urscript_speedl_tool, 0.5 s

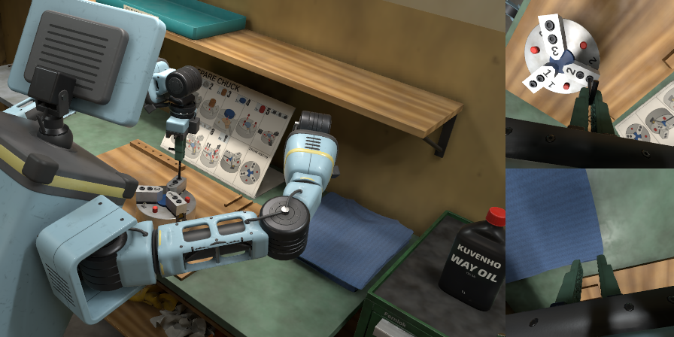R 203 731 1118, 0 100 -1, -65 0 -76, 22. L -117 709 1257, 0 100 0, 20 0 98, 6. Base. Camera 893, 6 50 86, 99 -11 0

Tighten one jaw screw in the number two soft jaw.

speedl(in_tool([0.000, 0.000, 0.000, 0.00, 0.00, 0.00]), a=5) # right
rq_move(204) # right
speedl(in_tool([0.000, 0.001, -0.013, 0.00, 0.00, -0.10]), a=5) # left
rq_move(255) # left
set_base([0.000, 0.000, 0.000])
